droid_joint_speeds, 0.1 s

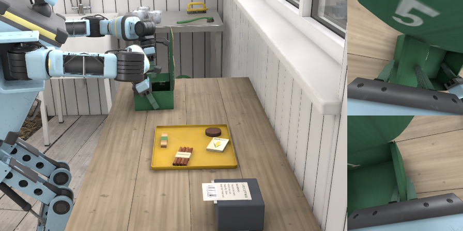R joints 120 24 -103 110 58 -82 103, 524 -82 21, 43 -8 -90, -19 -98 0, 9. L joints 112 38 -79 94 89 -78 45, 566 134 76, 7 -31 -95, -18 -94 29, 55. Torso joints 330. Base. Camera 204 -1667 669, 22 89 -40, 97 -25 -3

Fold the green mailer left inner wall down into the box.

[0.00, 0.00, 0.00, 0.00, 0.00, 0.00, 0.00, 0.93, 0.15, -0.17, -0.26, 0.21, -0.63, -0.17, 0.39, 0.50, 0.000, 0.000, 0.000, 0.00]
